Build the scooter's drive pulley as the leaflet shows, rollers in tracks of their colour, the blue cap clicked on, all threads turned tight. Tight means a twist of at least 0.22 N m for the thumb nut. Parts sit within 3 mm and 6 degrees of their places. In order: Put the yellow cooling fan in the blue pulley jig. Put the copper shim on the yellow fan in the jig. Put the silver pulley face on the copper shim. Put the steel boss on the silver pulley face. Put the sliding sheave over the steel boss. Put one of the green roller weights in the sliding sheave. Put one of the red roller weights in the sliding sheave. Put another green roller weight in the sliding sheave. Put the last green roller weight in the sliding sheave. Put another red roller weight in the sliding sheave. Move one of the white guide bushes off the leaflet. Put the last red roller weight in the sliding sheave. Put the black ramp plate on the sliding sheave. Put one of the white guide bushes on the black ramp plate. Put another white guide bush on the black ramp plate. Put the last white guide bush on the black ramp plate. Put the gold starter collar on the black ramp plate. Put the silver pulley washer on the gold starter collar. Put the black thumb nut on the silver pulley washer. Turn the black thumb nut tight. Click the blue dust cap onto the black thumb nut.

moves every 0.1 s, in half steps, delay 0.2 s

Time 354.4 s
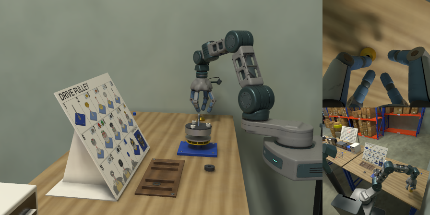C512 R550600728500600500458500409033t500474658i545500658m500526657r484500658e583513668

R489506515499462502500
R495502509501480503500
hold
R499500497500500500500
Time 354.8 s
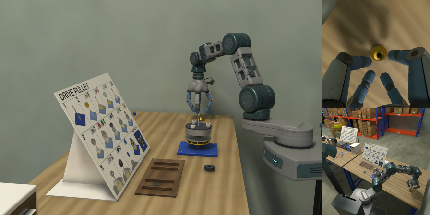C512 R548601732500600500487500401033t500474658i545500658m500526657r484500658e582515672

R501500498
hold
R503508503
R506522506
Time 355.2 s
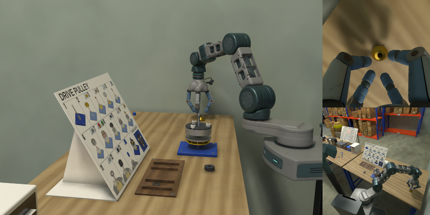C512 R548601731500600500487500401033t500474658i545500658m500526657r484500658e582515672

R506534506500502500500
R505538504
R502534501
R500526500
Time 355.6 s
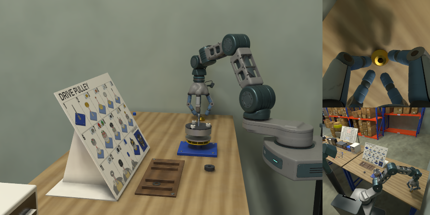C512 R549608733500600500486500401033t500474658i545500658m500526657r484500658e582516674

R504516499
R513506498
R531500495e510492487
R550500493
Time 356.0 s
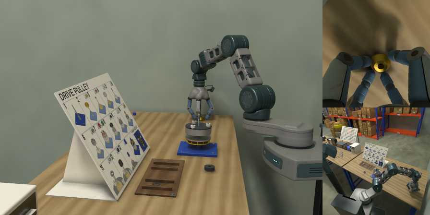C512 R550612732500600500486500401033t500474658i545500658m500526657r484500658e582517675

R562500490r501500499
R568500492
R568500492r502500498
R566500491r503500498
